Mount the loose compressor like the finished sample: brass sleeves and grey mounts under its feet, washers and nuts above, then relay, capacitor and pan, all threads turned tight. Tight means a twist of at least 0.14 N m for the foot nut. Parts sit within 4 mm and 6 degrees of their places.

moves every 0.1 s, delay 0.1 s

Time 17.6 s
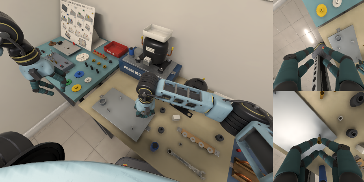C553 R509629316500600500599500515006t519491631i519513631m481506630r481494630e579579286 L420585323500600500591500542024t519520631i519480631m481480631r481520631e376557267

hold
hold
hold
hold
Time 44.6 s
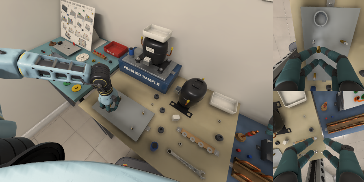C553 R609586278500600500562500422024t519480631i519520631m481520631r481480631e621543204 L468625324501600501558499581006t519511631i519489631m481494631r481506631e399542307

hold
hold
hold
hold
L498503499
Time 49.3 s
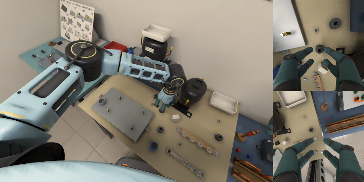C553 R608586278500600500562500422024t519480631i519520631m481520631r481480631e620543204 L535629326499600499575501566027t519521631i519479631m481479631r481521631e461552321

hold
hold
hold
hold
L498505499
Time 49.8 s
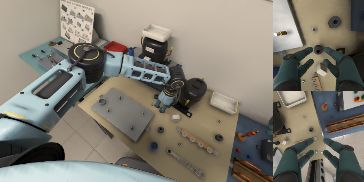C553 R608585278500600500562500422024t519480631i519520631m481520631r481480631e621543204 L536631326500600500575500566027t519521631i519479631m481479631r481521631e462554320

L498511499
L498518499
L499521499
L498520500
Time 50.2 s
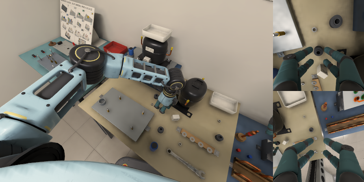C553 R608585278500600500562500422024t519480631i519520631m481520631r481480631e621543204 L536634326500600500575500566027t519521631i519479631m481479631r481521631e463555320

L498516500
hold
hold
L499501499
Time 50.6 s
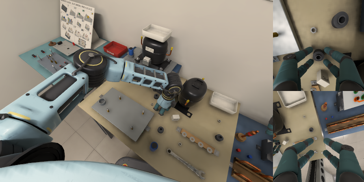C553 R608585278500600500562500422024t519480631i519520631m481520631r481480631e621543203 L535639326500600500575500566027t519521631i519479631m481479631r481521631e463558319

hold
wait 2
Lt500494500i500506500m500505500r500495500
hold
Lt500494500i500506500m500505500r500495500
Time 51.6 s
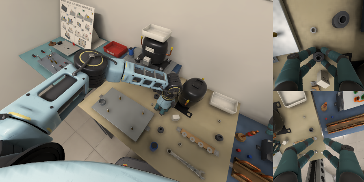C553 R608585278500600500562500422024t519480631i519520631m481520631r481480631e621543204 L535640326500600500575500566009t519512631i519487631m481486631r481514631e463559319

Lt500494500i500506500m500500499r500495500
Li500501500m500499500r500495500
Lt500496498i500505498m500506498r500495498
Lt500495496i500509495m500511496r500492496
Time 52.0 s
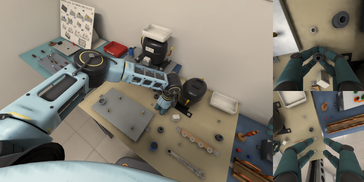C553 R608585278500600500562500422024t519480631i519520631m481520631r481480631e621543204 L536640326500600500575500566000t519507632i519492632m481487631r481510632e463559319

hold
Lt500494498i500510496m500510497r500493497
hold
L498495499
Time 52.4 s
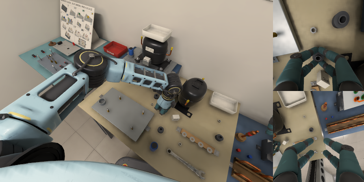C553 R608585278500600500562500422024t519480631i519520631m481520631r481480631e621543204 L535640326500600500575500566000t519506630i519493631m481492630r481507630e463559319

L497488499r500493497
L489481498
L476476495500501500500
L462475492e464476510
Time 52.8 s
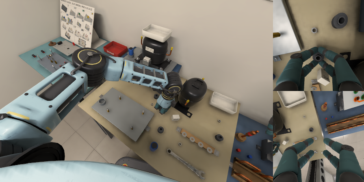C553 R608586278500600500562500422024t519480631i519520631m481520631r481480631e621543204 L535637326500600500575500566000t519505631i519493631m481492631r481507631e462557320

Re500498501 L451475489500502500500e454476509
L445477487
L444478487499502501500
L452484488499502501500
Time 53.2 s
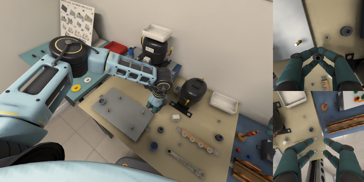C553 R608586278500600500562500422024t519480631i519520631m481520631r481480631e621543203 L522629323501600501577499564000t519505631i519493631m481492631r481507631e448550323

L464495491
L478502494
L488504497
hold
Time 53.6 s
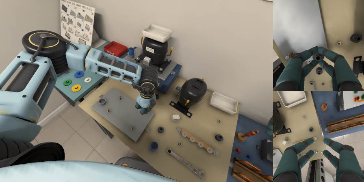C553 R608586278500600500562500422024t519480631i519520631m481520631r481480631e621543203 L509627321500600500578499563000t519505631i519493631m481492631r481507631e437547323

hold
hold
L499500499
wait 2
L500504500
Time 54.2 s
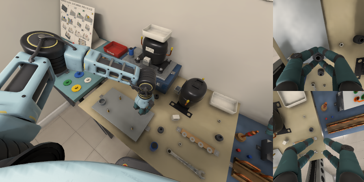C553 R608586278500600500562500422024t519480631i519520631m481520631r481480631e621543203 L508627320500600500578500563000t519505631i519493631m481492631r481507631e436547323

L500508500
L500510500
L499510500
L500508500
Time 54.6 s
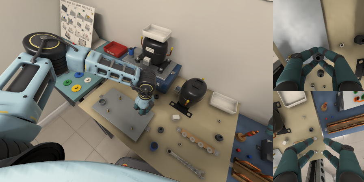C553 R608586278500600500562500422024t519480631i519520631m481520631r481480631e621543203 L508629321500600500578500563000t519505631i519493631m481492631r481507631e436548323

L500507501
L499504501
L497502500
L496501499
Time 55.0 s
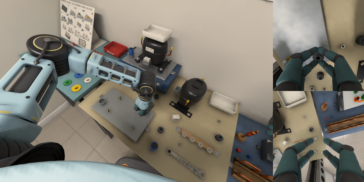C553 R608586278500600500562500422024t519480631i519520631m481520631r481480631e621543203 L509632321500600500578500563000t519505631i519493631m481492631r481507631e437549323

L496501498
L498501497
L499501496m500507497
L501502496r500492497
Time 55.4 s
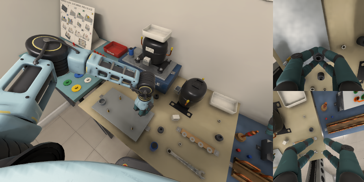C553 R608586278500600500562500422024t519480631i519520631m481520631r481480631e621543203 L508632321500600500578500563000t519504631i519494631m481493631r481507631e436549323

L502502497
L502502499
L502501501
L501501502
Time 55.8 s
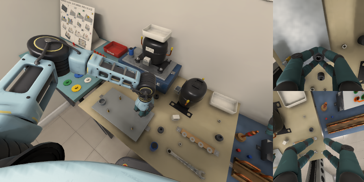C553 R608586278500600500562500422024t519480631i519520631m481520631r481480631e621543203 L508632320500600500578500563000t519504631i519494631m481493630r481508631e437550323

L500501502
L499501501
L498502499
R499500500
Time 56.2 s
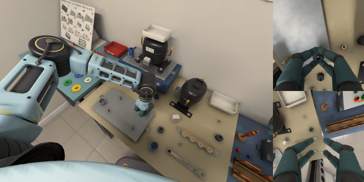C553 R608586278500600500562500422024t519480631i519520631m481520631r481480631e621543204 L509633321500600500578500563000t519504631i519494631m481493631r481507631e438550323

hold
hold
hold
L498503499
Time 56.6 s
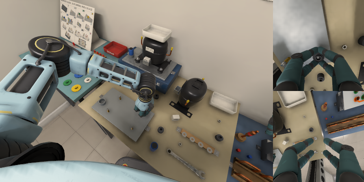C553 R608586278500600500562500422024t519480631i519520631m481520631r481480631e621543203 L509633321500600500578500563000t519504631i519494631m481493631r481507631e437550323

L498507499
L498509499
L499509499
L499506499
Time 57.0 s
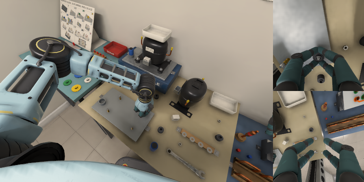C553 R608586278500600500562500422024t519480631i519520631m481520631r481480631e621543203 L508635320500600500578500563000t519504631i519494631m481493631r481507631e437551323

hold
hold
hold
hold
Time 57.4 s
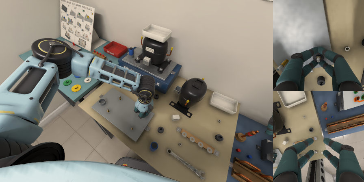C553 R608586278500600500562500422024t519480631i519520631m481520631r481480631e621543203 L508637320500600500578500563000t519504631i519494631m481493631r481507631e438552323

L499500500t499497498i500506497m500506497r500494497
L499501500t499505500i500498499m500498499r500502499
Lt499514500i500488500m500489500r500511500
L499501499t499516501i500485501m500487501r500513501
Lt500513500i500485501m500487501r500513501
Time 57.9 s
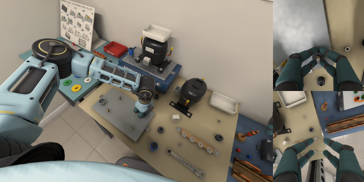C553 R608586278500600500562500422024t519480631i519520631m481520631r481480631e621543203 L508637321500600500578500563008t519513631i519489630m481488630r481513631e438552323

L499498499t500506500i500491500r500506500
L499490499i500497500m500497500
L501481497500501500500
L511475488500504500500i500501500m500501500
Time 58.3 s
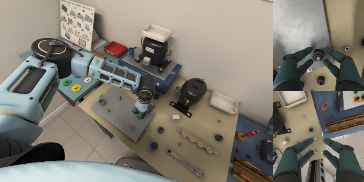C553 R608586278500600500562500422024t519480631i519520631m481520631r481480631e621543203 L508636320500600500578500563028t519522631i519478631m481478631r481521631e438552323

L522474476500507500500
L533480465500510500500e534491500
L540488458500512500500e545495498
L543494455500513500500
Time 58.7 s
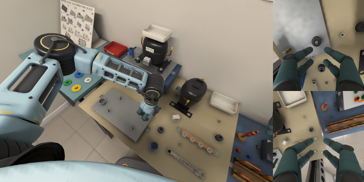C553 R608586278500600500562500422024t519480631i519520631m481520631r481480631e621543203 L514629315500600500581500558027t519522631i519478631m481479631r481521631e443549323

L542498456500513500500
L532505465500510499500
L520511476500507499500
L510511487
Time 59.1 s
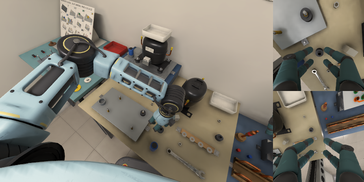C553 R608586278500600500562500422024t519480631i519520631m481520631r481480631e621543204 L527628302499600500589501546027t519522631i519479631m481479631r481521631e457549322

hold
hold
hold
hold
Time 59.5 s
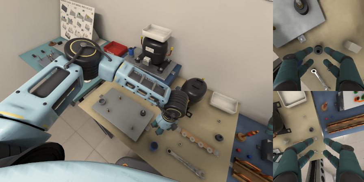C553 R608586278500600500562500422024t519480631i519520631m481520631r481480631e621543204 L530631298500600500590500544027t519522631i519479631m481479631r481521631e461551321

L499505499
L498511500
L498518500
L498521500
L498520499
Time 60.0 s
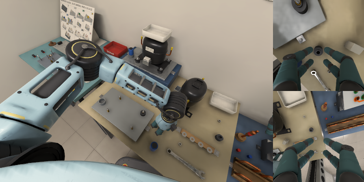C553 R608586278500600500562500422024t519480631i519520631m481520631r481480631e621543204 L530633299500600500590500544027t519522631i519479631m481479631r481521631e461552321

L499515499
L499509499
hold
hold
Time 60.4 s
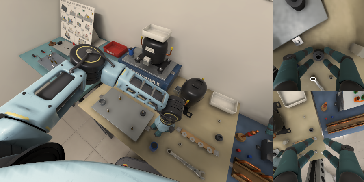C553 R608586278500600500562500422024t519480631i519520631m481520631r481480631e621543204 L530639299500600500590500544027t519522631i519479631m481479631r481521631e462555320

hold
hold
Lt500495500i500505500m500505500r500495500
hold
Lt500495500i500505500m500505500
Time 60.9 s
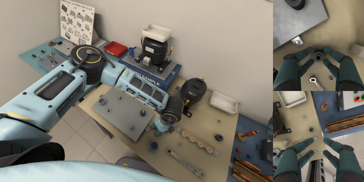C553 R608586278500600500562500422024t519480631i519520631m481520631r481480631e621543204 L530640299500600500590500544025t519521631i519479631m481480631r481520631e462555320

Lt500495500i500505500m500505500r500495500
Lt500495500i500505500m500505500r500495500
Lt500495500i500505500m500505500r500495500
Lt500495500i500505500m500505500r500495500
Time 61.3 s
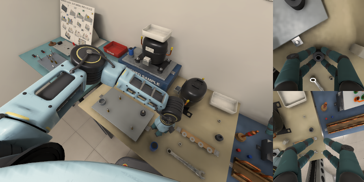C553 R608586278500600500562500422024t519480631i519520631m481520631r481480631e621543204 L530640299500600500590500544012t519514631i519486631m481486631r481514631e462555320

Lt500499500i500505500m500501500r500495500
Lt500501500i500505500m500499500r500495500
Lt500498499i500502499m500502499r500499499
Lt500494498i500506497m500508497r500495497
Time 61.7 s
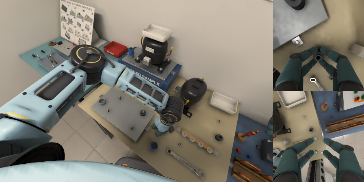C553 R608586278500600500562500422024t519480631i519520631m481520631r481480631e621543204 L530640299500600500590500544005t519512631i519491632m481487631r481509631e462555320

Lt500493497i500507496m500511496r500493496
Lt500495498
hold
L499495499m500505498
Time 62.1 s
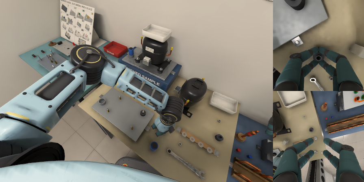C553 R608586278500600500562500422024t519480631i519520631m481520631r481480631e621543204 L530640299500600500590500544000t519508630i519493630m481492630r481508630e462555320

L499486499
L495474503
L489461508
L478459517
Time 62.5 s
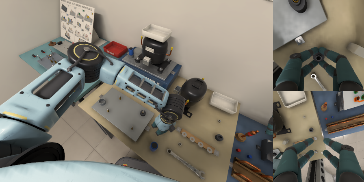C553 R608586278500600500562500422024t519480631i519520631m481520631r481480631e621543204 L529635299500600500590500544000t519508630i519493630m481492630r481508630e461554320

L465467527
L455480535499501500500
L449490540
L447496542
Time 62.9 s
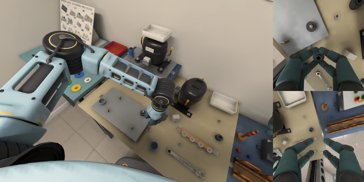C553 R608586278500600500562500422024t519480631i519520631m481520631r481480631e621543204 L519625308501600500590499543000t519508630i519493630m481492630r481508630e449547323

L446498542500501501500
L446499543e449494493
L446499543
L446499543501501501500
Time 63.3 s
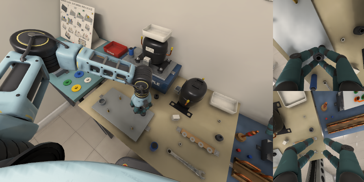C553 R608586278500600500562500422024t519480631i519520631m481520631r481480631e621543203 L505624320500600500591500543000t519508630i519493630m481492630r481508630e431546322

L446499543
L446499542500501500500
L447499542500501500500
L454502536
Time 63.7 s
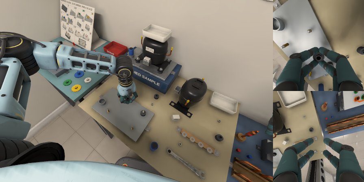C553 R608586278500600500562500422024t519480631i519520631m481520631r481480631e621543203 L486624336500600500591500542000t519508630i519493630m481492630r481508630e417545318

L465508526
L479510516
L489508507
hold
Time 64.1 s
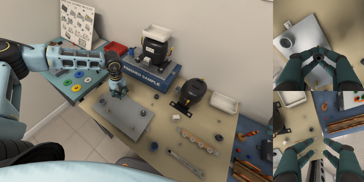C553 R609586278500600500562500422024t519480631i519520631m481520631r481480631e621543203 L476626344500600499591500541000t519508630i519493630m481492630r481508630e409547315

hold
hold
hold
L500504499
L500508499
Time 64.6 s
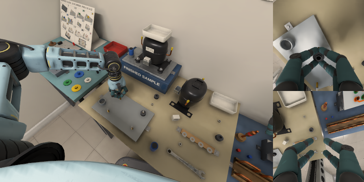C553 R608586278500600500562500422024t519480631i519520631m481520631r481480631e621543203 L475627345500600500591500541000t519508630i519493630m481492630r481508630e409547315

L500511499
L500511499
L500509500
L500506501
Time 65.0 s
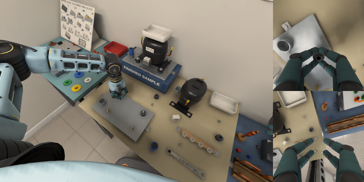C553 R608586278500600500562500422024t519480631i519520631m481520631r481480631e621543203 L475630345500600500591500541000t519508630i519493630m481492630r481508630e409548315

L499503501
L498502501
L497501499
L497501498
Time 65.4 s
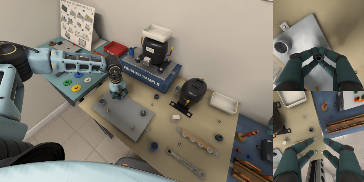C553 R608586278500600500562500422024t519480631i519520631m481520631r481480631e621543203 L475632345500600500591500541000t519508630i519493630m481492630r481508630e410549315

L498501496
L500501496
L501502497e502497501
L502502498
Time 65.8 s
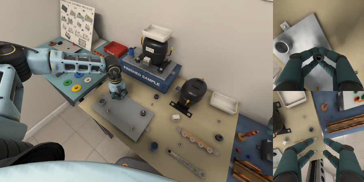C553 R608586278500600500562500422024t519480631i519520631m481520631r481480631e621543203 L475632345500600500591500541000t519508630i519493630m481493630r481508630e409549315

L502501499
L502501500
L501501501
L499501502
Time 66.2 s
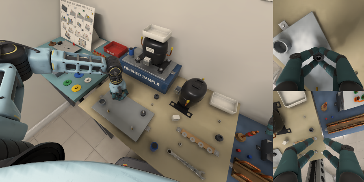C553 R609586278500600500562500422024t519480631i519520631m481520631r481480631e621543203 L475633344500600500591500541000t519508630i519493630m481493630r481508630e411549315

L498501501
L498501499
L498501498
hold
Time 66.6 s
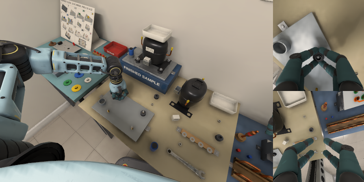C553 R608586278500600500562500422024t519480631i519520631m481520631r481480631e621543203 L475633345500600500591500541000t519507630i519493630m481493630r481508630e411549316

hold
hold
hold
L499504500
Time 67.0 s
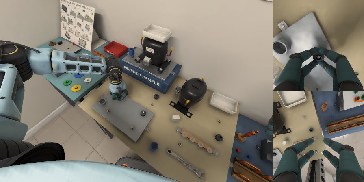C553 R608586278500600500562500422024t519480631i519520631m481520631r481480631e621543203 L475633345500600500591500541000t519507630i519493630m481493630r481508630e410549316

L499507500
L499510499
L499509499
hold
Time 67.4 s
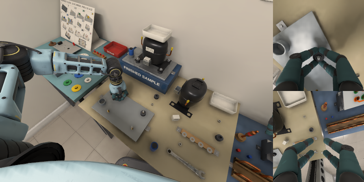C553 R608586278500600500562500422024t519480631i519520631m481520631r481480631e621543203 L475635345500600500591500541000t519507630i519493630m481493630r481508630e411550316

L499503499
hold
hold
hold
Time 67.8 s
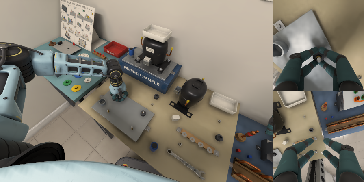C553 R608586278500600500562500422024t519480631i519520631m481520631r481480631e621543203 L475637345500600500591500541000t519507630i519493630m481493630r481508630e411550316

Lt500499500i500503499m500503499r500496499
L500501499t500505501i500496500m500497500r500503500
Lt500511501i500489501m500489501r500511501
Lt499513501i500486501m500487501r500513501
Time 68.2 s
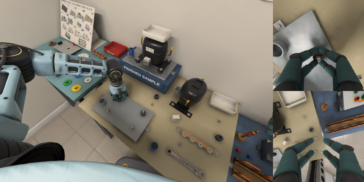C553 R608586278500600500562500422024t519480631i519520631m481520631r481480631e621543203 L475637345500600500591500541000t519509630i519492630m481492630r481508630e411551316

Li500487501m500487501r500512501
L499498500i500493500m500494500r500506500
L500489500t500501500i500498500m500498500r500502500
L504479500500498500500
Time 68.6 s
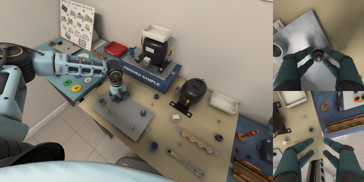C553 R608586278500600500562500422024t519480631i519520631m481520631r481480631e621543203 L475637345500600500591500541025t518521631i519479631m481479631r481520631e411551316

L517474501500484500500
L533475502500467500500
L550483504500451500500
L561490505500440500500e555499519
